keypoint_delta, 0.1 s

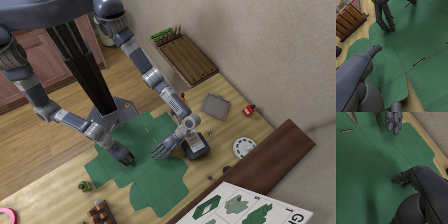R -167 940 181, 3 100 -2, 84 -3 -54, 96, tips 14 -15 122, 20 100 126, 3 109 123, -12 105 122, -28 103 103. L 66 917 230, 0 100 0, 80 0 60, 96, tips 16 -17 107, 27 -144 97, 5 -154 102, -18 -145 98, -38 -123 85. Base. Camera 953, 7 90 42, 100 -7 0

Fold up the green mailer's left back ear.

R497524501499497502490505508t501520505i500496501m500491502r500501500l500500500 L493491492499501502499501502t500496499i500500500m500501500r500501501l500500500 B500500500
